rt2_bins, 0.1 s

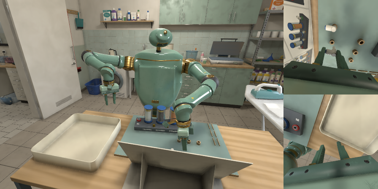R 409 -265 1047, 2 0 -100, 63 -78 1, 39. L 602 208 952, 2 17 -98, -100 10 0, 34. Base. Camera 1211 115 1479, -90 -19 -40, -21 98 0

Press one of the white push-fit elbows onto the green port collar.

0 128 128 128 128 128 128 164 116 129 138 128 128 93 196 128 128 128
